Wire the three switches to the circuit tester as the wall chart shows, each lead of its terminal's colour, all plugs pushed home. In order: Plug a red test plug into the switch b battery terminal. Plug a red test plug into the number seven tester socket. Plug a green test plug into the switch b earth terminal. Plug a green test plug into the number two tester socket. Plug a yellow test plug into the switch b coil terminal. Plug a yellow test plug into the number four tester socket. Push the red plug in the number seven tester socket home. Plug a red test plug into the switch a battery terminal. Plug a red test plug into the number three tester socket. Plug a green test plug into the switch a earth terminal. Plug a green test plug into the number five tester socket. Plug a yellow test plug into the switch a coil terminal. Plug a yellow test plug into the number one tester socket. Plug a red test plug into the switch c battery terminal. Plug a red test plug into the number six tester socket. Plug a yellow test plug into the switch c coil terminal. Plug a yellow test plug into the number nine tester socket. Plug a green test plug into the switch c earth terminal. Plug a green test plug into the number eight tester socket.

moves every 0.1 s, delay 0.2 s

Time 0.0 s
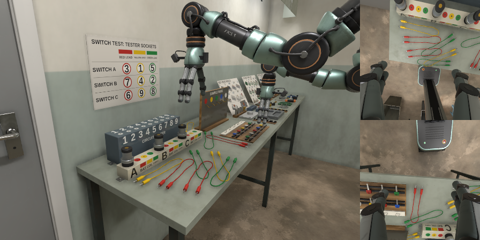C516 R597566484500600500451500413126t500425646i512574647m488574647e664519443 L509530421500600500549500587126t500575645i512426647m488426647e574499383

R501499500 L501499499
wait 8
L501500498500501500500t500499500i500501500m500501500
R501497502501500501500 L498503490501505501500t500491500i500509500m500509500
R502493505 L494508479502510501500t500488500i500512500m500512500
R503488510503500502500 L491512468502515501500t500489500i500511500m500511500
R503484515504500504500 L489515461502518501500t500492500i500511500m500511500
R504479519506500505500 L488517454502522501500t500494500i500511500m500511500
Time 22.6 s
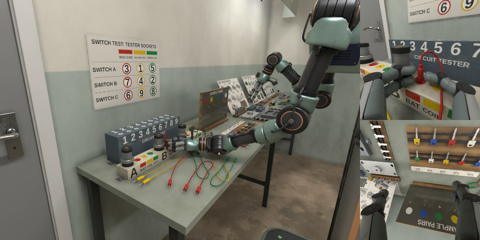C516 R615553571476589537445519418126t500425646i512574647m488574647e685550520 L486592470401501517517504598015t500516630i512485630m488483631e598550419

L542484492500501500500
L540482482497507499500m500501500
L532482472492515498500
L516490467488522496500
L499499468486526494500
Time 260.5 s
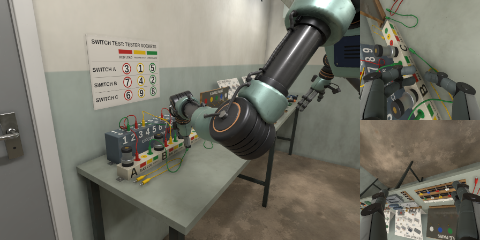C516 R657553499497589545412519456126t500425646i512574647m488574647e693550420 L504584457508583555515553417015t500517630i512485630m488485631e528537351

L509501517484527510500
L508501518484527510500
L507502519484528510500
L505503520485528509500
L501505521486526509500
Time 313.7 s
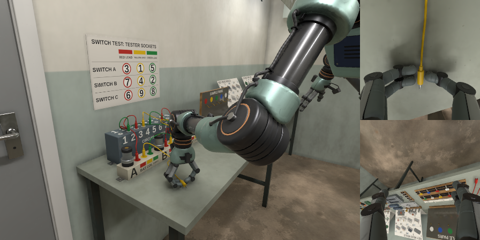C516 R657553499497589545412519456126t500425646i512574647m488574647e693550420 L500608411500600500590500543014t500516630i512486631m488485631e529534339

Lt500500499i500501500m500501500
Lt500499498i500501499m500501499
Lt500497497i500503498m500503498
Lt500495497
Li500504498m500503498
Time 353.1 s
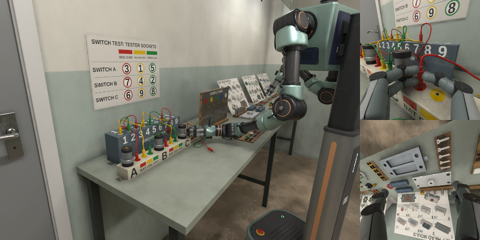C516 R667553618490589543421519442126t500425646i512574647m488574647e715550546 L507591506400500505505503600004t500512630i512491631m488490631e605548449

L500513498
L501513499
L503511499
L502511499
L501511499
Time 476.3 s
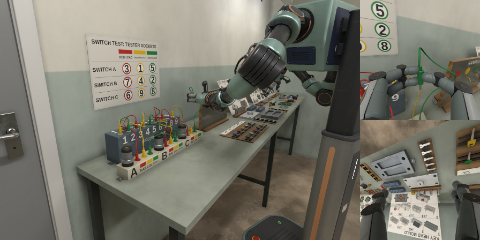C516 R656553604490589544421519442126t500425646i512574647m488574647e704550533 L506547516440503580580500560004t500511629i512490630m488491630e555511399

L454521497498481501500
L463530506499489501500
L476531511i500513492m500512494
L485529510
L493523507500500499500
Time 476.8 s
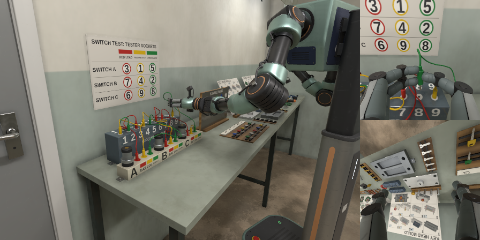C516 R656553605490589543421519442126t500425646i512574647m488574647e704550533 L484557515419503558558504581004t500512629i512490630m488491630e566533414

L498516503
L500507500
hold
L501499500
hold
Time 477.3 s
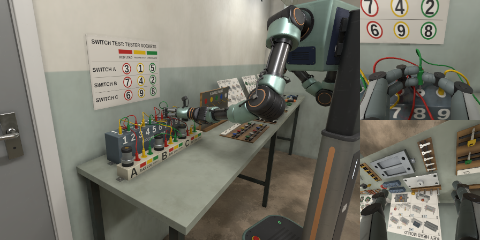C516 R656553605490589544421519442126t500425646i512574647m488574647e704550533 L481566517419503558558504581004t500512629i512490630m488491630e569538420

hold
hold
hold
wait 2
L501498499
hold
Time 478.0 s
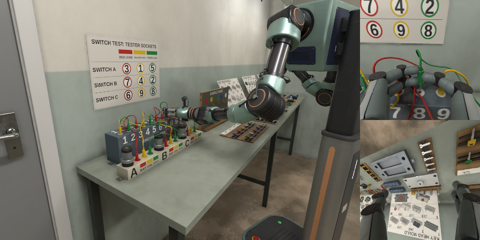C516 R656553605490589543421519442126t500425646i512574647m488574647e704550533 L481566517419503558558504581004t500512629i512490630m488491630e569538420

hold
hold
L500501499501499502500
L499503498502499503500
L500504499
L501504499
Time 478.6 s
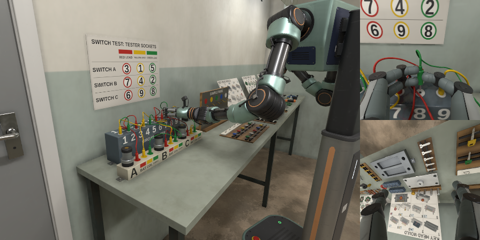C516 R656553605490589543421519442126t500425646i512574647m488574647e704550533 L480567517418501558558504582004t500512629i512490630m488491630e570539422

L502503496
L503501493
L503499491
L503498492
L503499492
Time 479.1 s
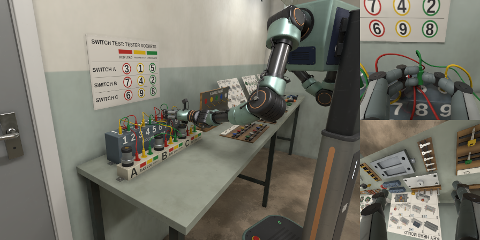C516 R656553605490589543421519442126t500425646i512574647m488574647e704550533 L481568515418500558558504582004t500512629i512490630m488491630e570538420

L504499492
L503498495
L501496499
L499495504
L498494509
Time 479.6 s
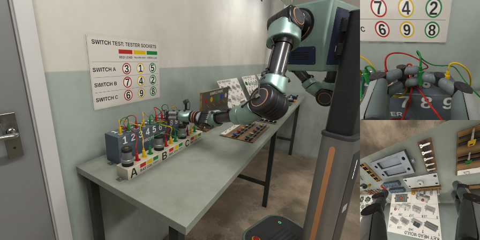C516 R656553605490589543421519442126t500425646i512574647m488574647e704550533 L482568512418500558558503582004t500512629i512490630m488491630e570536418

L497495512
L498497512
L499499507
hold
hold
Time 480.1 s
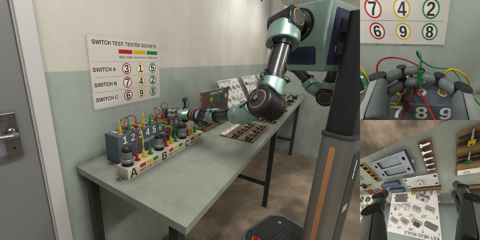C516 R656553605490589543421519442126t500425646i512574647m488574647e704550533 L480566518418500558557504582004t500512629i512490630m488491630e570539422

hold
hold
L502501498500501500500
L502503498500501499500
L502503498
L502503499
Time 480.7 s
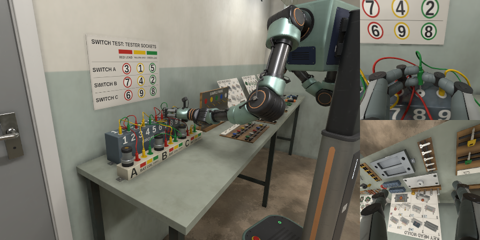C516 R656553605490589543421519442126t500425646i512574647m488574647e704550533 L480567517419501558558503581004t500512629i512490630m488491630e570539421

L502503499
L501502500
L500501500
L499500500
L499501500
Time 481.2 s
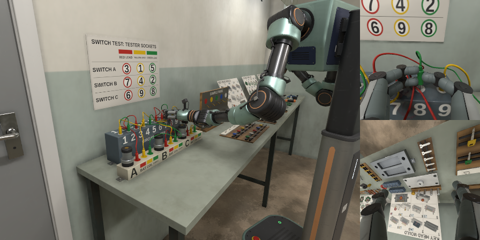C516 R656553605490589543421519442126t500425646i512574647m488574647e704550533 L481569517419501558558503581004t500512629i512490630m488491630e570539422

L499501501
L500501500
L501500499
L501501499
L501502499
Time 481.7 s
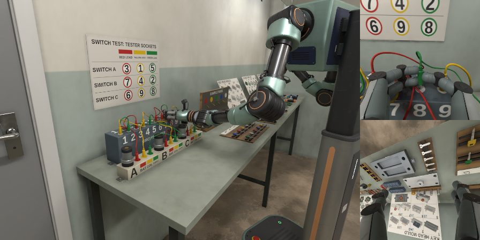C516 R656553605490589543421519442126t500425646i512574647m488574647e704550533 L480569517419501558558503581004t500512629i512490630m488491630e570539423

hold
hold
L501504499t500485490i500514492m500513492
L501508499
L501511499
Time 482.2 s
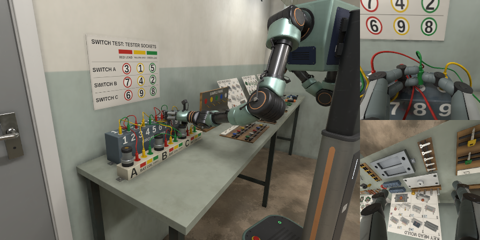C516 R656553605490589544421519442126t500425646i512574647m488574647e704550533 L480570517419501558558503581004t500512629i512490630m488491630e571540423

L501511500
L500513499
L500515499
L501516498
L501517498
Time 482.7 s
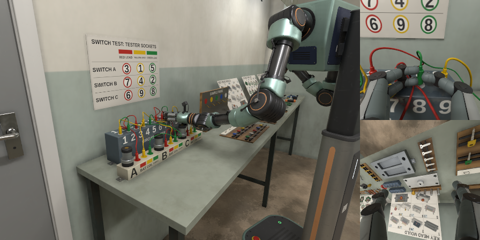C516 R657553604489589544421519442126t500425646i512574647m488574647e704550533 L481572518419499558558504581004t500511629i512490631m488491630e571541426

hold
L500516498
L499512498
L500508498
L500505498
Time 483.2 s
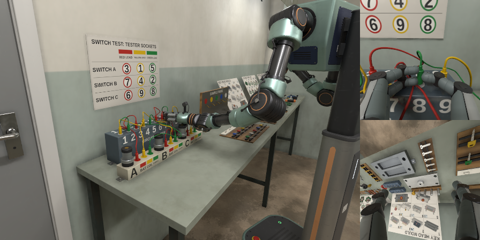C516 R657553604489589544421519442126t500425646i512574647m488574647e704550533 L481572518419499559558504581004t500511629i512490631m488490631e571541426

L500503499
hold
hold
L501505499
L501507499
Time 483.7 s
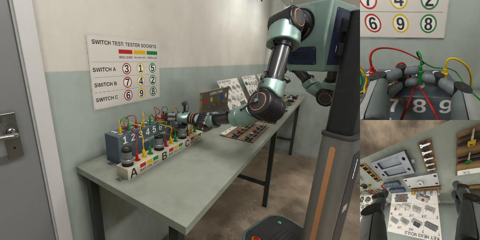C516 R656553604490589544421519442126t500425646i512574647m488574647e704550533 L481572518419501558558504581004t500511629i512490631m488490630e571541424

L501510499
L501514499
L500517499
L499519499
L500521498
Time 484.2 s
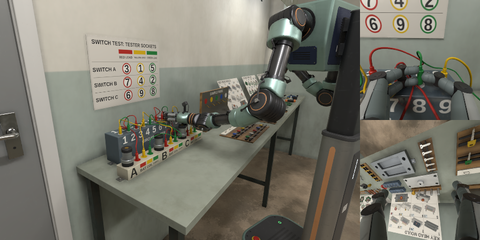C516 R657552604489589544421519442126t500425646i512574647m488574647e704550533 L481572518419499558558504581004t500511629i512490631m488490630e571541426

L501522498
hold
L499520498
L499514498
L500508498
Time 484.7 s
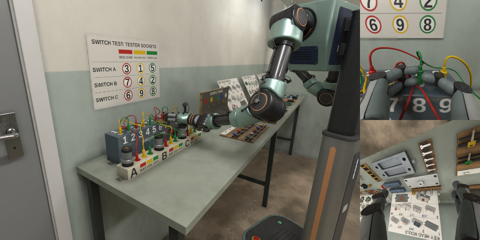C516 R657553604489589544421519442126t500425646i512574647m488574647e704550533 L481572518419498558558505581004t500511629i512490631m488490631e571541426

L500504498
L500502498
hold
hold
L501501499i500514492
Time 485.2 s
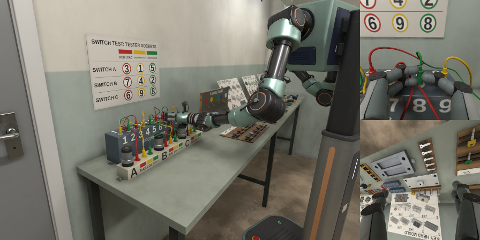C516 R656553605490589543421519442126t500425646i512574647m488574647e704550533 L481572518419501558558504581004t500511629i512490631m488490630e571540424

L500500499t500490493i500509494m500509495
L500499499t500498498i500501498m500501498
Lt500504500i500495500m500495500
L501497499503500499500t500505500i500495500m500495500
L501495499506500498500t500505501i500495500m500495501
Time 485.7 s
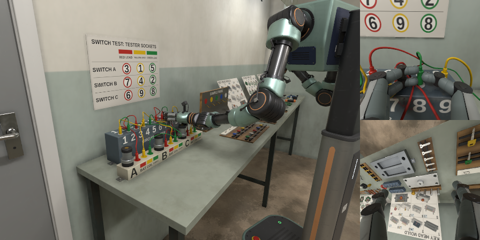C516 R656553605490589544421519442126t500425646i512574647m488574647e704550533 L480572518419501558558504581006t500512629i512489630m488489630e571540424

L501496499505500498500i500498500m500495501
Lt500503501
Lm500496501
Lt500502501
Lt500496501i500504500m500502500
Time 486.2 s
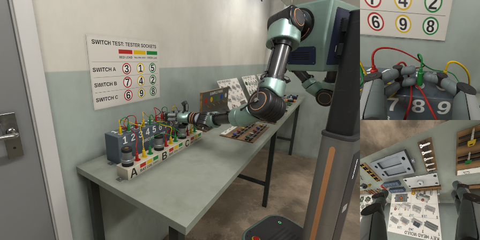C516 R656553605490589544421519442126t500425646i512574647m488574647e704550533 L481571517419500558558498581014t500516629i512485631m488485630e571540423

Lt500495501i500505500m500504500
Lt500495500i500505500m500505500
Lt500501500i500505500m500505500
Li500505500m500500501
Li500505500m500499500
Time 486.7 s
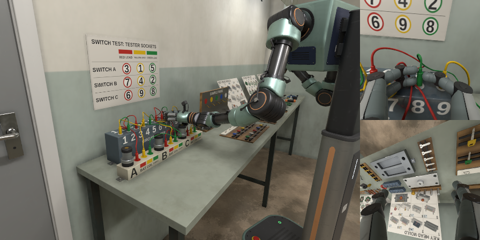C516 R656553605490589543421519442126t500425646i512574647m488574647e704550533 L481571517419500558558498581006t500513630i512490631m488488631e571540424

Li500505500
Li500505500
Li500505500
Lt500496498i500503498m500502499
Lt500495498m500503499
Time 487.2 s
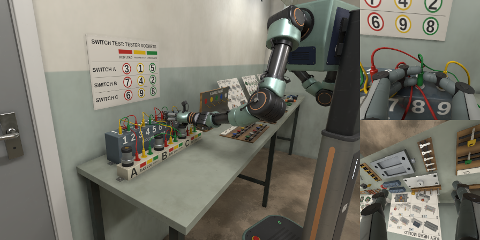C516 R656553605490589544421519442126t500425646i512574647m488574647e704550533 L481571517419500558558498581006t500514630i512495631m488488631e571540424

L501500500
L501501500i500503498
L501504499m500502499
L501507499
L500513500t500496498i500504498m500503499
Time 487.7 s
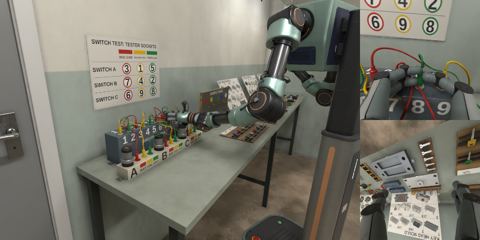C516 R656553605490589544421519442126t500425646i512574647m488574647e704550533 L481571517419500558558498581003t500513629i512495631m488489630e571540424

L499519500
L501519499t500495497i500505497
L501520498t500495497m500504498
L500520498t500494497i500507497m500505498
L499518498i500507496
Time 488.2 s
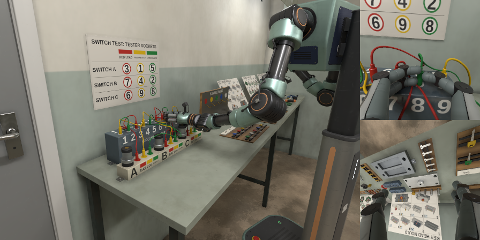C516 R657552604489589544421519442126t500425646i512574647m488574647e704549533 L481572517419497558558499581004t500512629i512494631m488489631e572541426

L499512499t500494496i500508496m500506497
L499505499t500493496
L499502499
L500500499t500492495i500509495m500507496
L500500499
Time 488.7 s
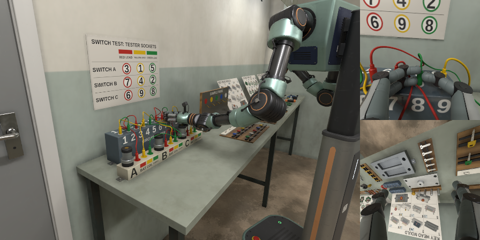C516 R656553604490589544421519442126t500425646i512574647m488574647e704550533 L481572517419500559559499581003t500512629i512494631m488489631e571541424

hold
Lt500490494i500510495m500508496
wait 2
Lt500494496i500504496m500504497
Lt500503500i500493499m500497499
Lt500508500i500489499m500491500
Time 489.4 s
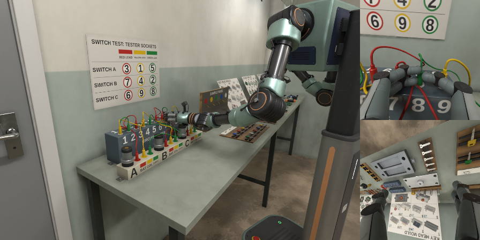C516 R656553605490589544421519442126t500425646i512574647m488574647e704550533 L481572517419500558558499581003t500512629i512495631m488489631e571540424

Lt500510501i500487500m500490501
Lt500510501i500490501m500490501
Lt500508501m500492501
Lt500507501m500492501
Lt500506502i500499500
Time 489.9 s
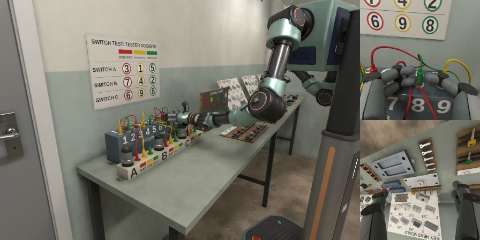C516 R656553604490589544421519442126t500425646i512574647m488574647e704550533 L481571517419500558558498581022t500520629i512481631m488482630e571540424

Lt500504502
L500501500
L503500497t500501501
L508499494t500500501m500498501
L515498488
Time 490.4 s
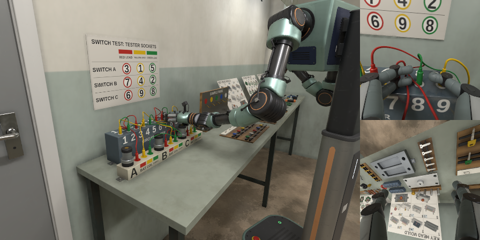C516 R656553605490589543421519442126t500425646i512574647m488574647e704550533 L482571517419500559559498581029t500525630i512480631m488477631e572540423

L522496483t500497500m500500501
L528490480t500497499m500501500
L534486477t500497499m500503500
L540483473m500503499
L545482470500499500500
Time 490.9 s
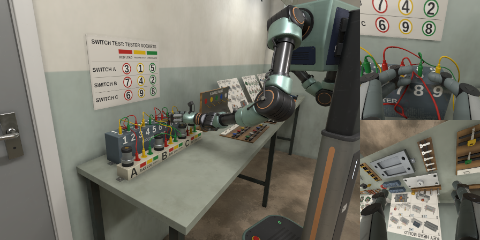C516 R656553604490589544421519442126t500425646i512574647m488574647e704550533 L491569509419500558558498581027t500522630i512480631m488477631e577535411

L548485468500496499500
L548489467499493498500m500501500
L546497469498489497500
L542506472497487495500
L534513478496486494500
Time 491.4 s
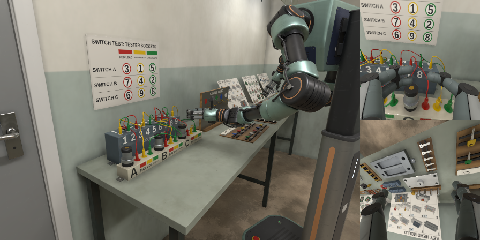C516 R656553604490589544421519442126t500425646i512574647m488574647e704550533 L518563490413505550550498587024t500521630i512480631m488480631e595523396

L527516483496487494500
L519515489497489495500
L512512492497492496500
L506507495
L502502498500499499500
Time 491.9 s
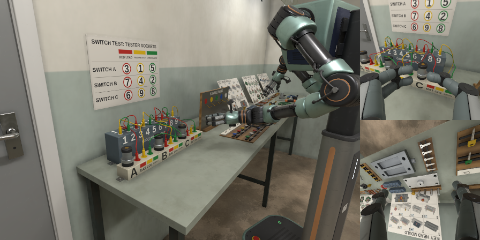C516 R656553605490589544421519442126t500425646i512574647m488574647e704550533 L530569482406516530531500595024t500521630i512480631m488480631e622524404

hold
hold
hold
hold
hold
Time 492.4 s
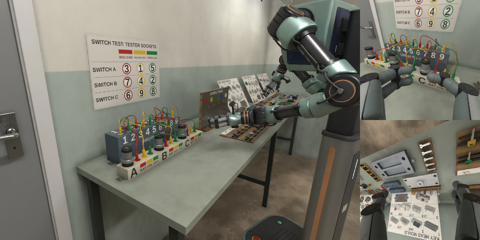C516 R656553605490589544421519442126t500425646i512574647m488574647e704550533 L531570481406517528529500596024t500521630i512480631m488480631e623524404

L500500499
L499501499
hold
L500500500
hold
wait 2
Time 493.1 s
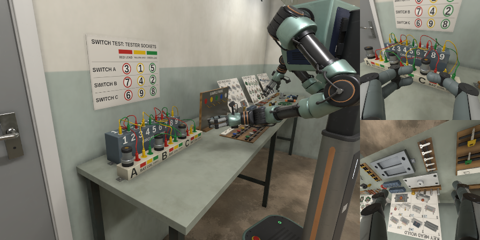C516 R656553604490589544421519442126t500425646i512574647m488574647e704550533 L531571481406517528529500596024t500521630i512480631m488480631e623524404

hold
hold
hold
hold
hold
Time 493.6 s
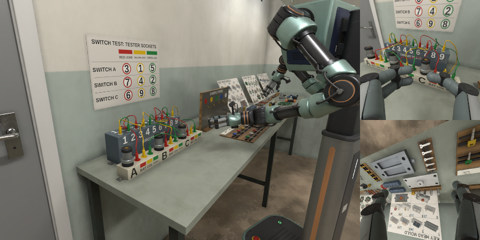C516 R656553605490589544421519442126t500425646i512574647m488574647e704550533 L531571481406517528529500596024t500521630i512480631m488480631e623524404

hold
hold
hold
hold
hold
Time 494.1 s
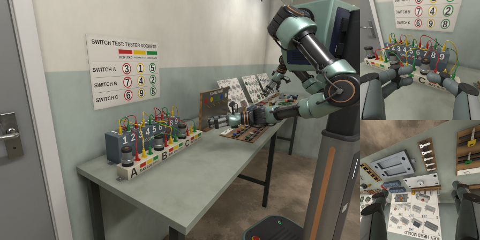C516 R656553605490589544421519442126t500425646i512574647m488574647e704550533 L531571481406517528529500596024t500521630i512480631m488480631e623524404

done
